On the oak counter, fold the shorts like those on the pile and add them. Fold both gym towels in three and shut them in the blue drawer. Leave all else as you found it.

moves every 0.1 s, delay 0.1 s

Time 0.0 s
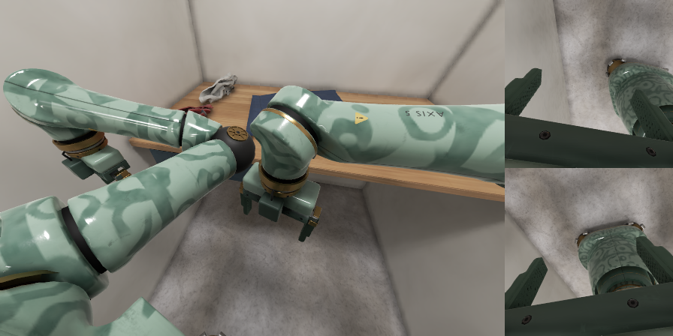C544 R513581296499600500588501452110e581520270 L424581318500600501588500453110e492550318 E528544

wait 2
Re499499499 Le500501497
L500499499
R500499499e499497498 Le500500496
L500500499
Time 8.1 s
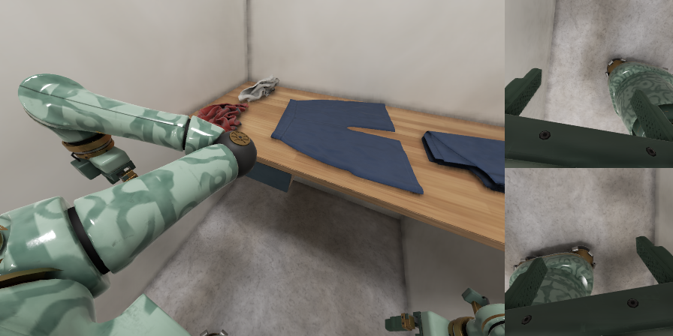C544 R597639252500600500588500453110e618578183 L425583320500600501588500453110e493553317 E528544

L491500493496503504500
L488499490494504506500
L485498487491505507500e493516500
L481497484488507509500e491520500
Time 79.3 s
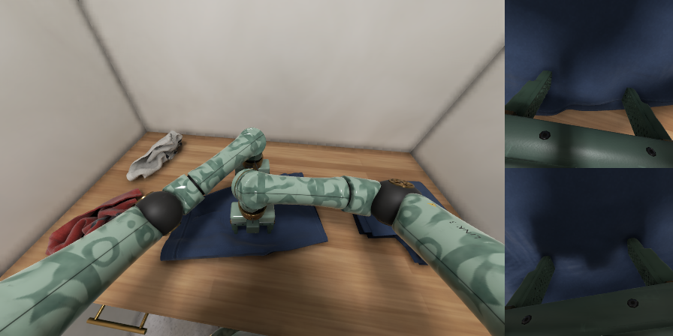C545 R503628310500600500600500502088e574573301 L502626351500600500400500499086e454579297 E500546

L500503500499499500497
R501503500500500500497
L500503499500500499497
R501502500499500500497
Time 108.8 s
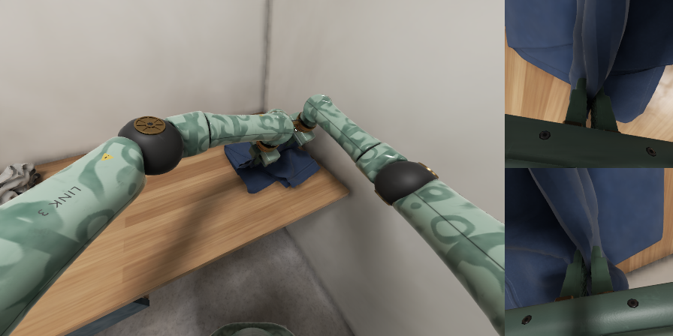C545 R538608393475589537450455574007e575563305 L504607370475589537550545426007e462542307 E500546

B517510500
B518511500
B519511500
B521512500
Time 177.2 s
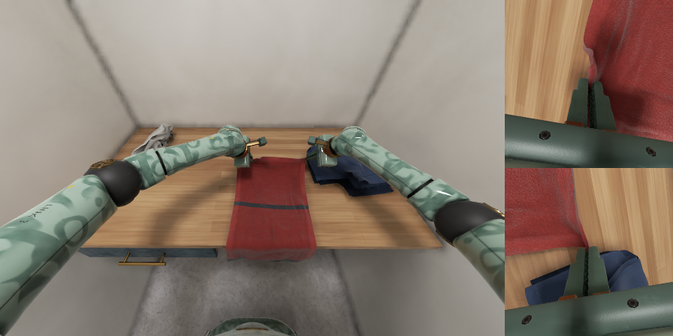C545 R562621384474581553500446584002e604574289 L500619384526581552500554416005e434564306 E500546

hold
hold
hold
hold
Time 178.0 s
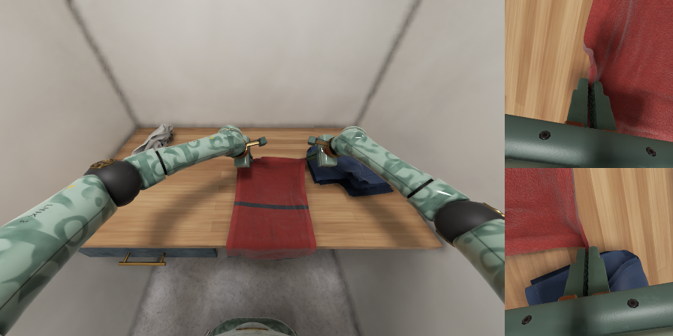C545 R562621384474581553500446584002e604574289 L500619384526581552500554416005e434564306 E500546

hold
hold
hold
hold
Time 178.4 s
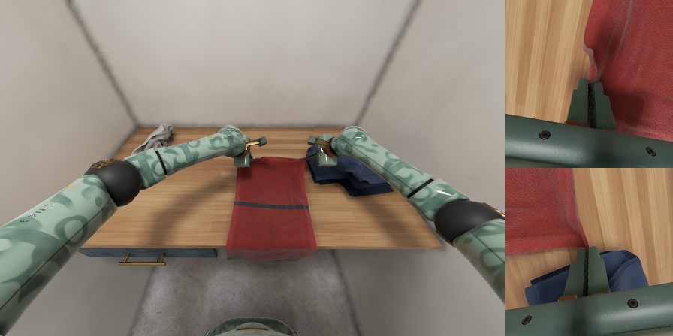C545 R562621384474581553500446584002e604574289 L500619384526581552500554416005e434564306 E500546

hold
hold
hold
hold
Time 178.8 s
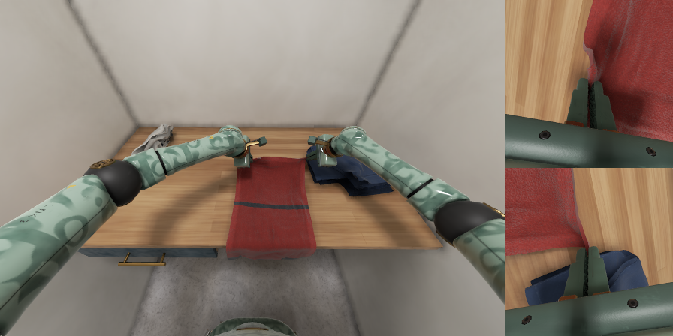C545 R562621384474581553500446584002e604574289 L500619384526581552500554416005e434564306 E500546

hold
hold
hold
hold
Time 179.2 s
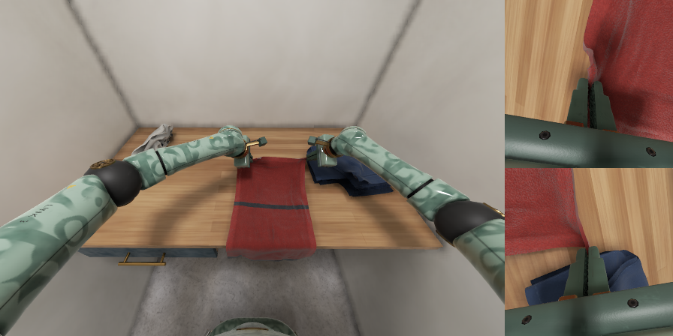C545 R562621384474581553500446584002e604574289 L500619384526581552500554416005e434564306 E500546

hold
hold
hold
hold
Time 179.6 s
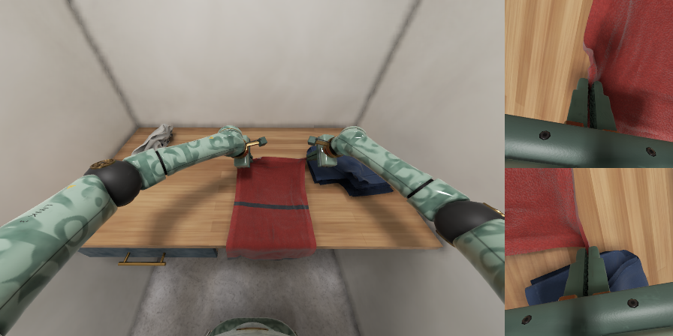C545 R562621384474581553500446584002e604574289 L500619384526581552500554416005e434564306 E500546

hold
hold
hold
hold
hold
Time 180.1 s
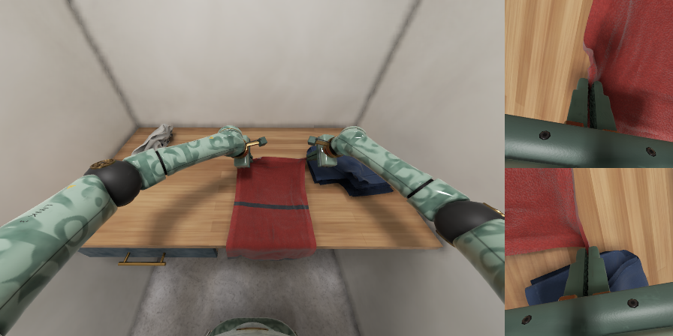C545 R562621384474581553500446584002e604574289 L500619384526581552500554416005e434564306 E500546

hold
R500500504 L500500503501500500500
R499500509501500500500 L500501506
R498501514 L499502509501499500500
R499501516 L499501511502499500500
R499501517502500500500 L499501512
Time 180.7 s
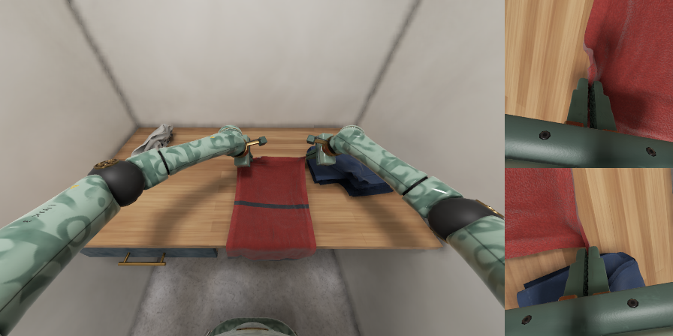C545 R562622389474581553500445584002e599574292 L500620387525581553500555416005e437564306 E500546

R499501518 L499502513502500500500
R499501518502501500500 L498502513502500500500
R499501517502501500500 L498502511502500500500
R499501514 L498501509502500500500
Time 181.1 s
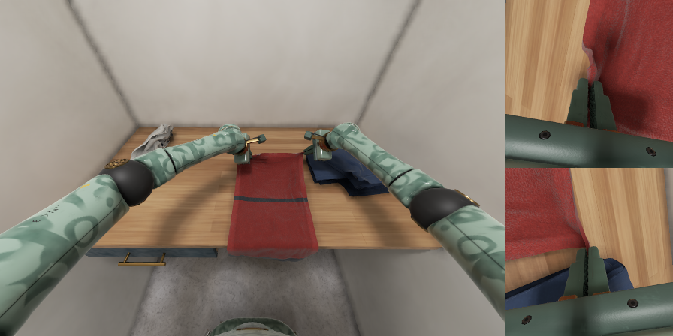C545 R561623396474580554500444583002e592572297 L499621393525580555500557418005e442564306 E500546

R499500511502500499500 L500500507
R500500506 L500500504
hold
L500499500501500500500
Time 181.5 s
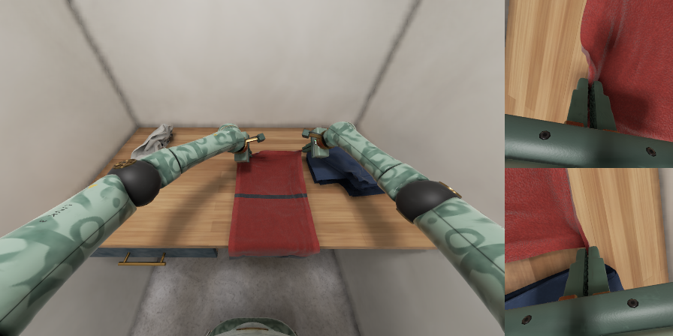C545 R561623400474579555500443582002e588571299 L499621395526579556500557418005e444564306 E500546

hold
hold
hold
hold
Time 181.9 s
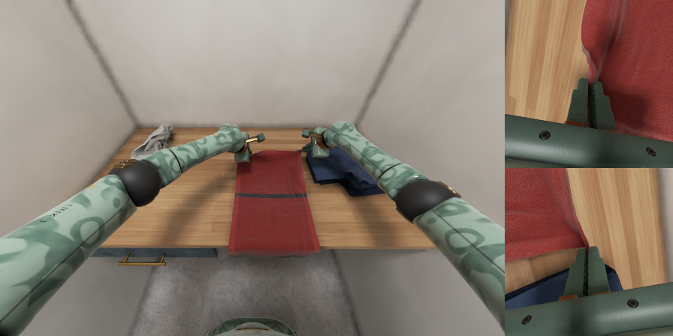C545 R561623400474579556500442582002e588571299 L499621395526579556500558418005e444564306 E500546

hold
hold
hold
hold
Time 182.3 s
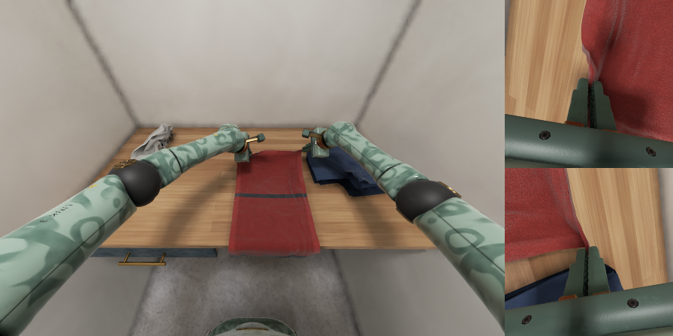C545 R561623400474579556500442582002e588571299 L499621395526579556500558418005e444564306 E500546

hold
hold
hold
hold
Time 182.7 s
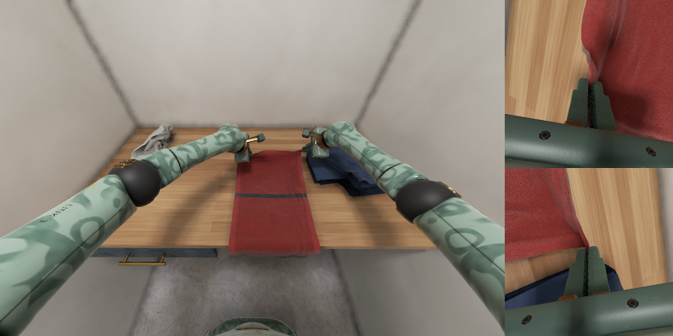C545 R561623400474579556500442582002e588571299 L499621395526579556500558418005e444564306 E500546

R499494504 L500494504501500500500
R499489508501500500500 L499490508502500500500
R499487508502500500500 L499488509
R499488506 L499489508502500500500
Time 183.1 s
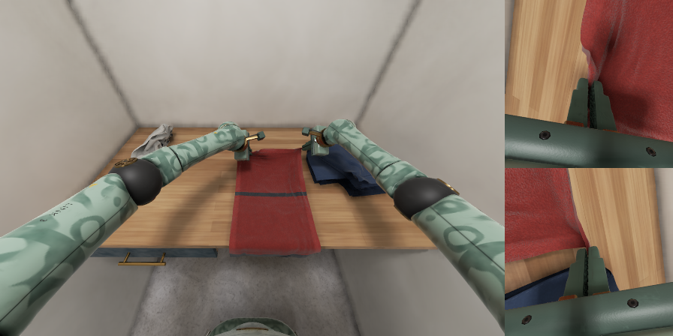C545 R561621402474579556500442581002e586569301 L499619397526578557501559419005e446563306 E500546

R499488504502500501500 L500489505502500500500
R499490501 L500489503
R499491496500500500500 L499490499
R499491492499500500500 L499491495499500500500
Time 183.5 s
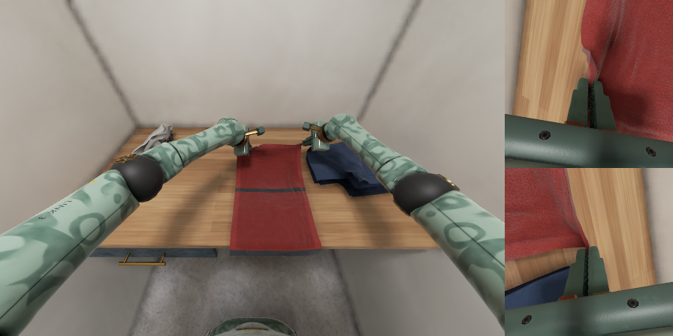C545 R561616404473578557500441580002e587568301 L499614400526577558501560420005e446561307 E500546

R500492487498500500500 L499492491498500500500
R499493482497500500500 L499492488498500500500
R499493478497500500500 L499492485498500500500e483494502
R499493476497500500500 L499493484497501500500
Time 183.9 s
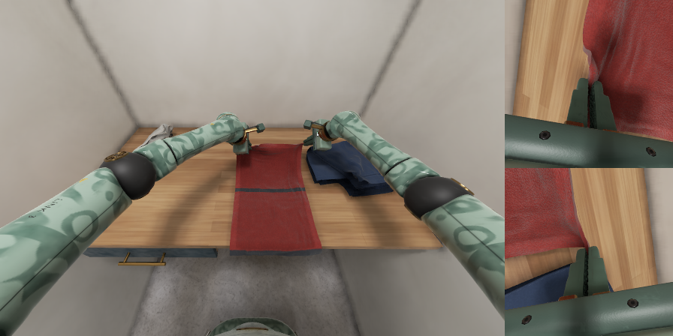C545 R560613398474579555500443582002e594569297 L498612396526579556501558418005e439560307 E500546

R499495475497500500500 L499494483497501500500
R499495476497499500500 L499495481497500500500
R499495476 L499495479498500500500
R499495476498500501500 L500495477498500500500
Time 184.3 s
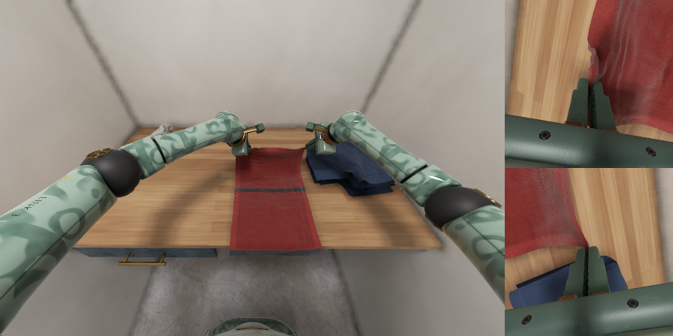C545 R560611388474581552500446584002e602570292 L498609388526581553501554416005e432559307 E500546

R500496475497500500500 L500496474497500500500
R500497474497500500500 L500496473
R500499475498500500500 L500498475498501500500
R500501476498500500500 L500501476
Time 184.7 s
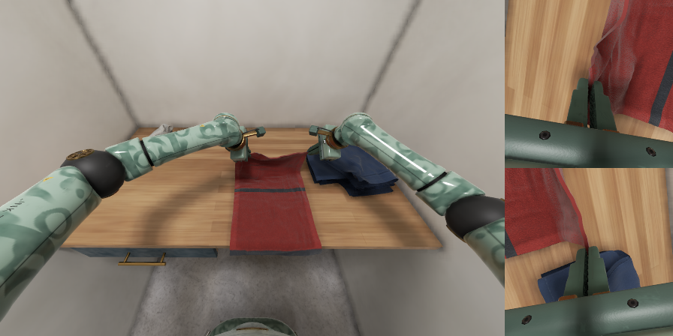C545 R560610379474583550500449586002e608570288 L498608379526582551501552415005e427558306 E500546

R500506477 L500505477499500501500
R499510478 L501509477
R499513478 L500513478499500500500
R500515479 L500515479
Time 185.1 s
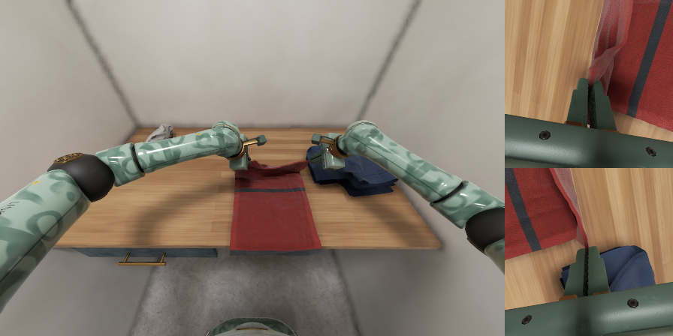C545 R560612370474584548500450587002e613572282 L498610369526583550500551414005e422560305 E500546

R500516480 L500516480
R500516481 L500516481
R500515482 L500515482
R500514484501499501500 L500514484501500500500
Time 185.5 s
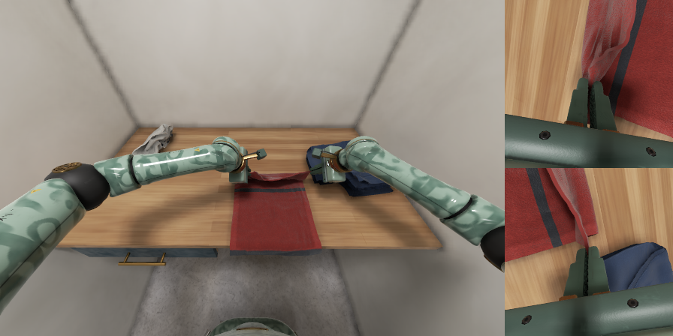C545 R560618361474584548500450587002e617574276 L498617361526583549501551414005e419564303 E500546

R500513485 L500513485
R500512486501500500500 L500513485501500500500
R499512486 L500512486
R500512487501500500500 L500512487501500501500
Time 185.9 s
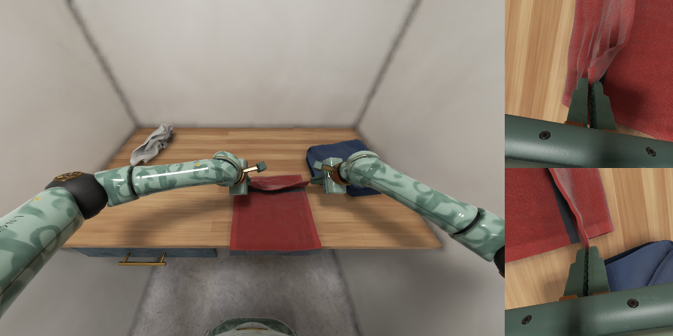C545 R560625354474583549500449586002e620576270 L498624354526583550501552414005e417569300 E500546

R500511488502500500500 L500511488
R500511488 L500511488501500500500
R500510489 L499510489502500500500
R500509490501500500500 L499509489e498505497
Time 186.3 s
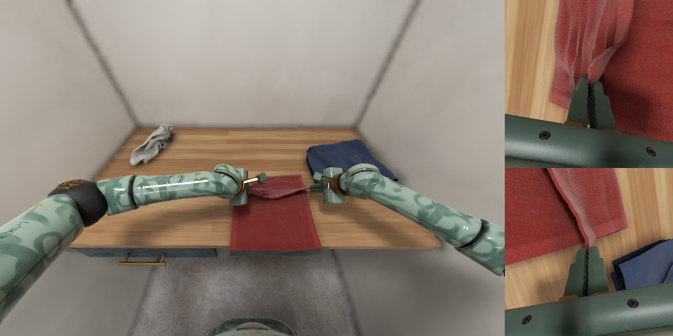C545 R560630349474582551500447585002e622578266 L498628349526582551500553415005e416573298 E500546

R500509490 L500508490501500500500
R500508490501500500500 L501508491
R500508491501500500500 L500509491501500500500
R499507492 L500508491
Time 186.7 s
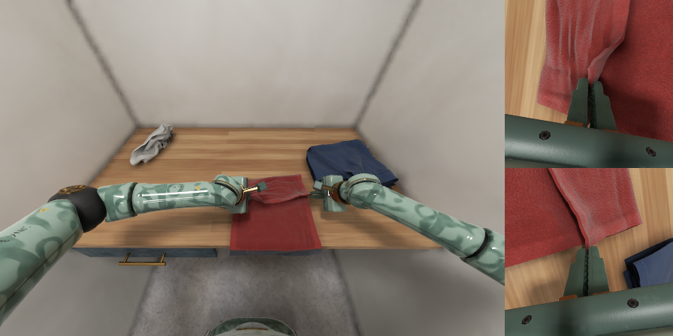C545 R560634345474581552500446584002e623579263 L499632345526581552500554416005e416575296 E500546

R499504494
R500501498 L500501498
hold
R500500500
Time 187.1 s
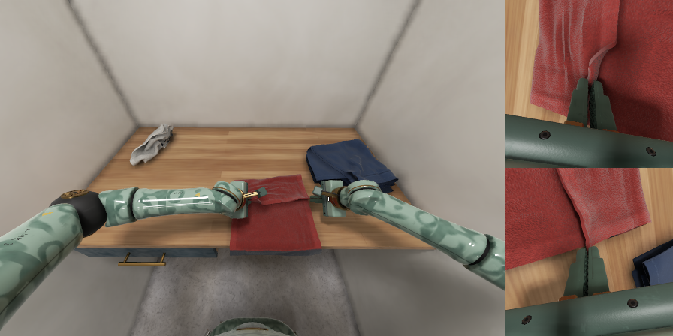C545 R560635343474581552500446584002e623579262 L499634343526581553501555416005e416576296 E500546

hold
R500500496 L500500499
R500500492 L499500498
R499501489 L499500497
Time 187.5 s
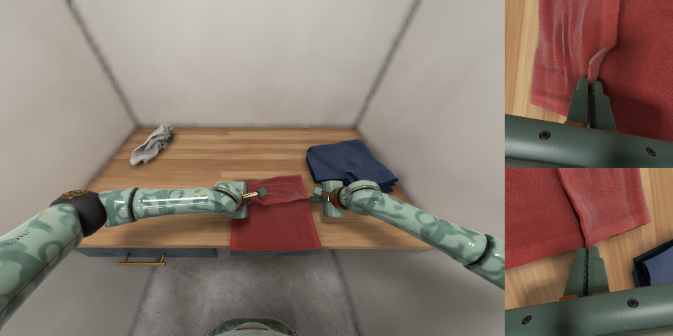C545 R560635342474581552500446584002e623579261 L499634343526581553501555416005e415576296 E500546

R498502487501500500500 L500501497
R499502486 L500501497
R499501486 L500501497
R499501488
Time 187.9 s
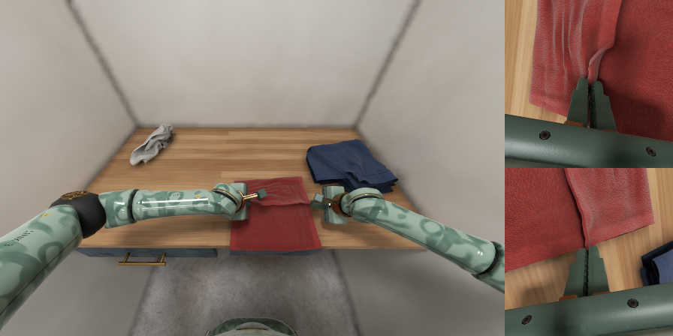C545 R559636338474581553500445584002e625579259 L498635342526581553500554416005e415577295 E500546

R499501490500500499500e503497497 L499500498
R499501494
hold
hold
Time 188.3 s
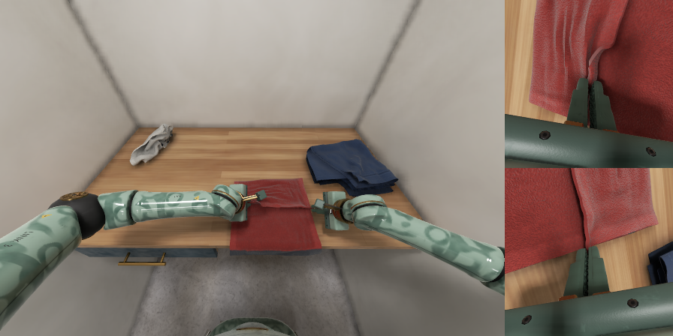C545 R559637334474581553500445584002e626578257 L498635342526581553501555416005e415577295 E500546

hold
R502495498500500500530 L500496499500501500527
R503493497 L499494498
R503494498
R501498499500500501500 L499498499
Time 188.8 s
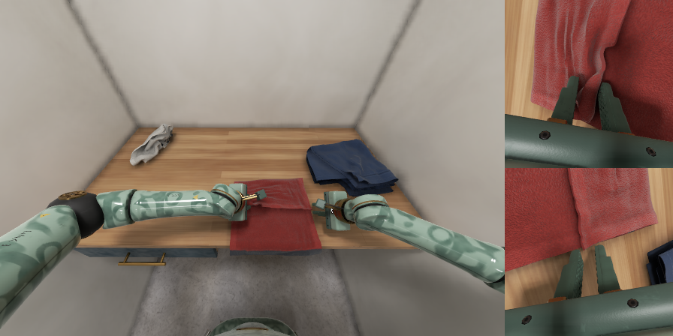C545 R560635333474581553500445584031e627577257 L498634341526581553500554416032e414576295 E500546

hold
hold
L500500499
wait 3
R503497495501500500500 L498496494501500500500
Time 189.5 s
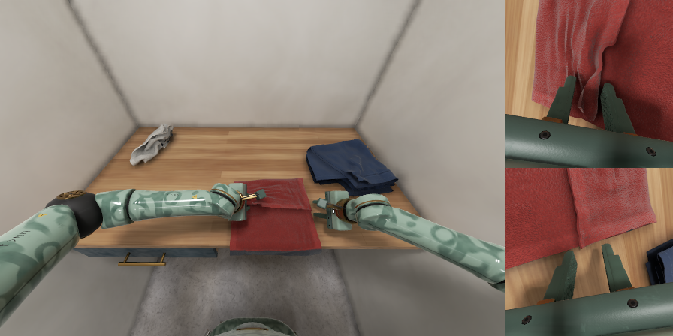C545 R560635333474581553500445584032e627577256 L498633341526581553500554416032e414576295 E500546

R506494490502500499500 L495492489502500500500
R508491486502500499500 L493489485503499500500
R506490485502500500500 L493488483503499500500
R504489485504500500500 L493487480504500500500
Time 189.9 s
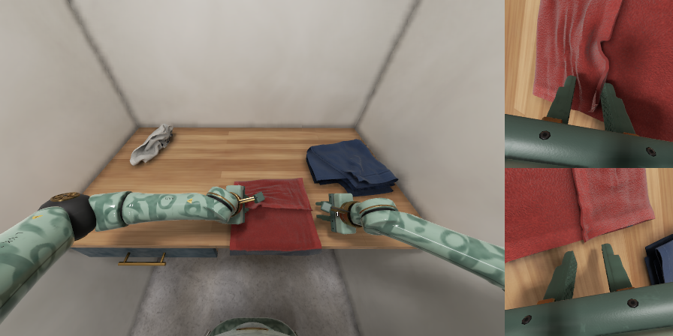C545 R562633330474580554500444583032e630574253 L496631337526580555500556417032e411576294 E500546

R502487484505500500500 L492486478505501500500
R500486482505499500500 L491485475505501499500
R499485481506499500500 L491485474505501499500e486501491
R498485482506500500500 L492485475506501499500e488501491
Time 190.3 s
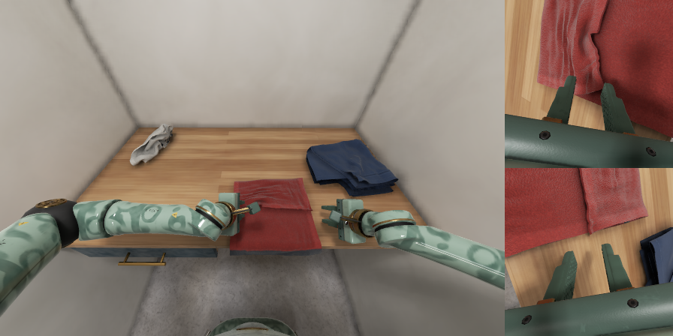C545 R563627322474576560499438578032e634568246 L492624327527575560500562422032e405577289 E500546

R498486483505500500500 L492486477506501499500e489503490
R497487485505500500500 L493488478505501499500e490504490
R497488486504500500500 L493490480504501499500e492505491
R497490488504500500500 L495492483504501499500e494505492
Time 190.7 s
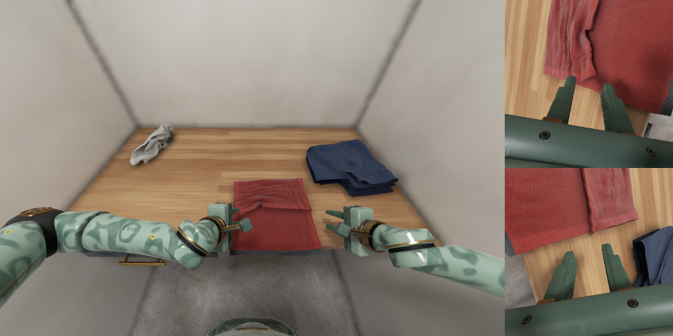C545 R562622316474571565499432574032e636565243 L490619318529570565500568426032e401578286 E500546

R497492491503500500500 L496493486503500499500e496504494
R498495495 L498496491502500500500
R500498498
L500500500
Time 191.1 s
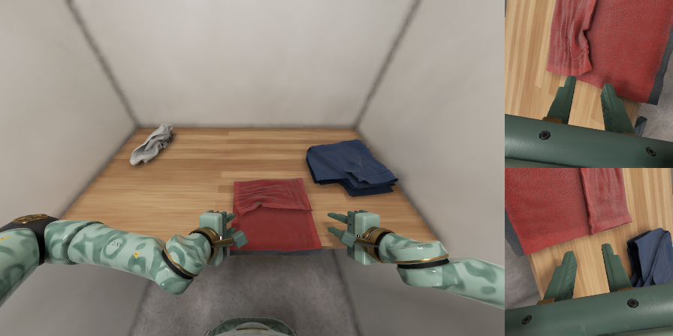C545 R561618312474569568499429571032e637562241 L488616312531567568500571430032e399580284 E500546

hold
B500501500
B500508500
B500520500
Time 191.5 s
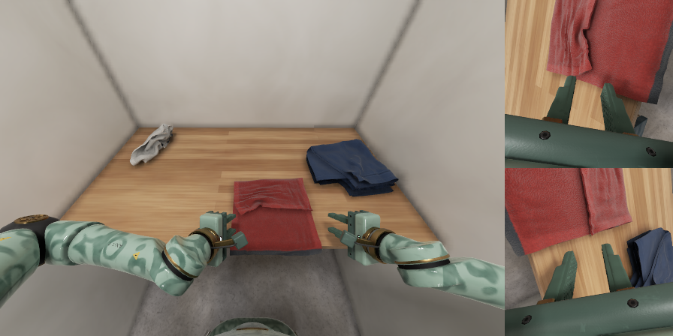C545 R561618312474569568500430571032e636562241 L488616312530567568500571430032e398580283 E500546

B500530501
B500530501
B500520501
hold
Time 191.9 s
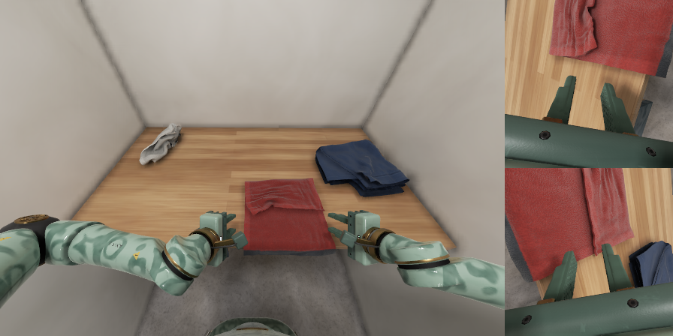C545 R562618312474569568499430571032e639562241 L488616312531567568500571430032e401580284 E500546

hold
hold
hold
hold
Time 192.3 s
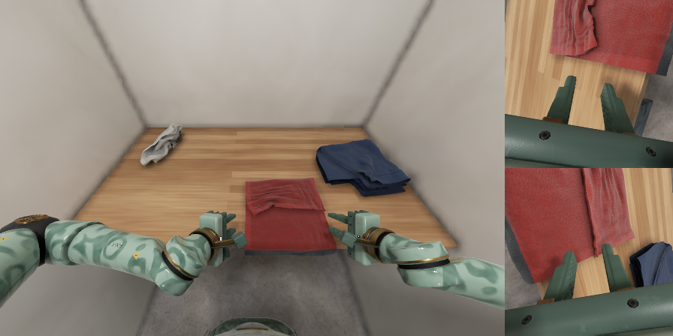C545 R561618312474569568499430571032e637562241 L488616312530567568500571430032e399580283 E500546

hold
hold
R502503495503500500532 L503503494503501499532
R504506489506500501500 L505506488505503498500
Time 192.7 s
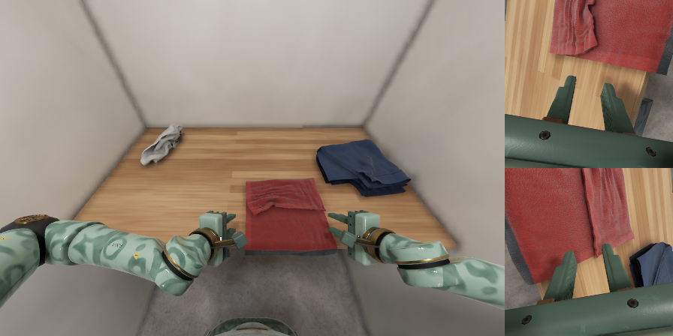C545 R562619311474568569499428570041e637562240 L488617311531566568500572431043e399580283 E500546

R506508483507499501500 L507508483507504497500
R506508481508499501500 L507510482508505496500
R506511481510499501500 L508513481510505495500
R506514481511499501500 L508514481511506495500
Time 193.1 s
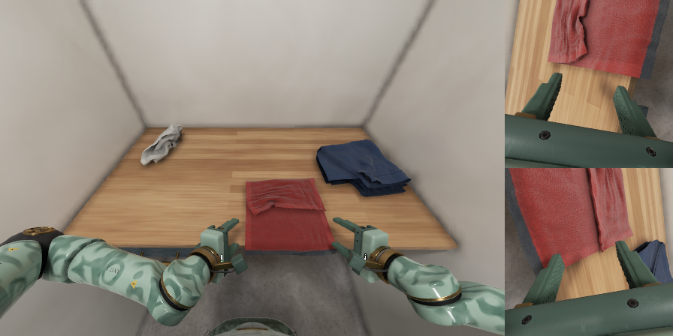C545 R564622304472558576500421561064e639559235 L491621304539556573500580440064e399586278 E500546

R506518481512499501500 L507517481511506496500
R506519482512499501500 L506518483512505497500e503510491
R505521484512499500500 L505519485512505497500e505510493
R505521486512500500500 L504519487511504498500e506511493
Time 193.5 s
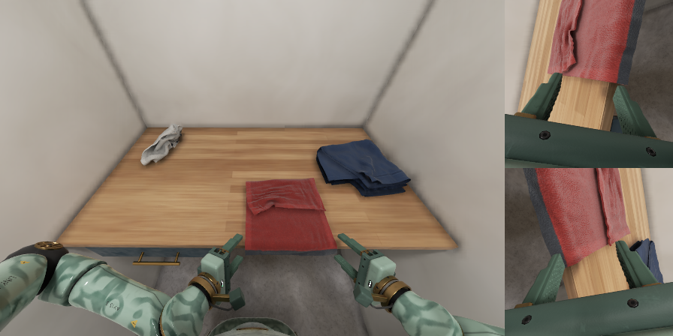C545 R567631297470545584500412547064e637563229 L494629297548541578500589454064e400591274 E500546

R503520488511500500500 L503519489510503498500e506511493
R503519491509499500500 L502517492509503498500
R502518493508499500500 L501515494508503499500
R502515495506500500500 L500512496506502500500
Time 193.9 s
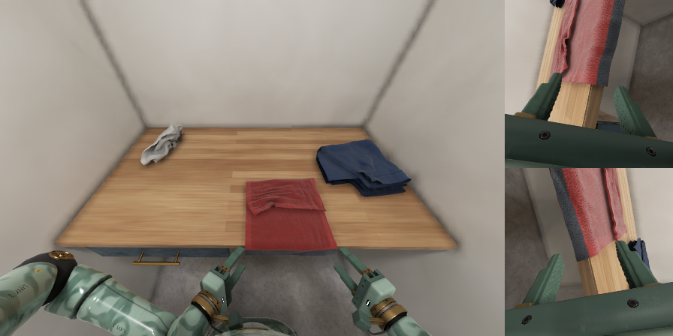C545 R568639292469532590500406534064e634571224 L495636293552529580500594466064e403594271 E500546

R501509497503500500500 L501507497503501500500
R500503499
L500500500
R500500500500500500500
hold
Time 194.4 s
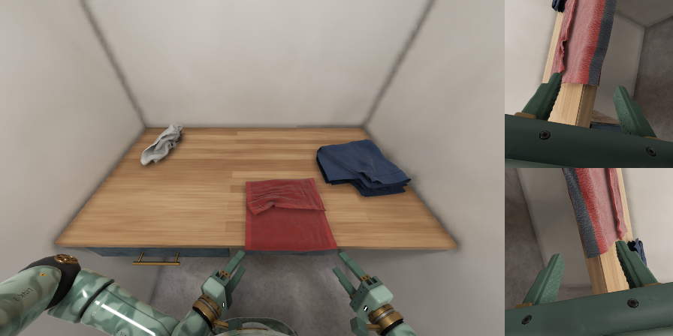C545 R568641291469530590500405531064e632574223 L495638292553527581500595469064e404595270 E500546

hold
R500499500
hold
L499500500
L499500501
hold
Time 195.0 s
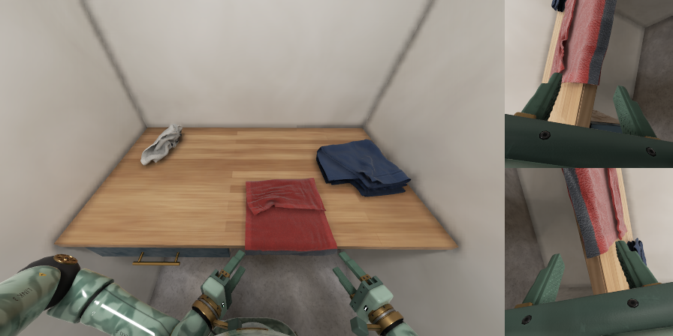C545 R568641291469529590500405531064e632574223 L495638292553527581500595469064e403595270 E500546

L500500500
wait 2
R500500500501500500500 L501500500501500500500
R499500502503500500500 L501501501503500500500
R499501503504500500500 L502501503504499500500
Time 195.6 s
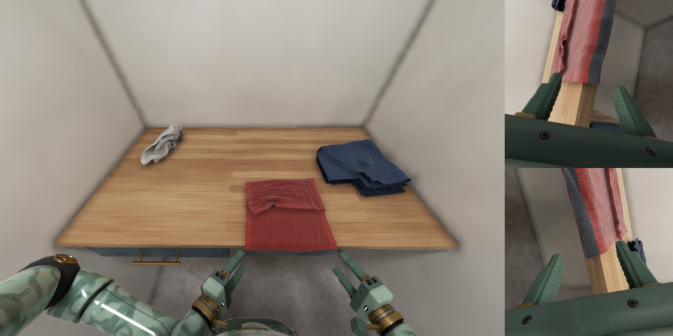C545 R568641292469529591500405530064e632574223 L495639293553526581500595470064e404596270 E500546

R499501503505500500500 L502502503505499500500
R499501504506500500500 L502502503506499500500
R499500505506500500500 L503501503506499500500
R498500505506500500500 L503501504505499500500
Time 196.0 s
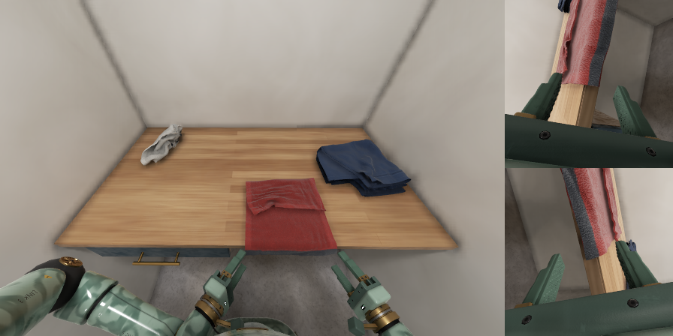C545 R568642293469521593500403523064e630578222 L496639294552519583500597477064e406598269 E500546

R498500505507500500500 L503501505506499500500
R499500505507500500500 L503501505506499500500
R499499505505500500500 L503500505505499500500
R498499505503500500500 L502500505503499500500
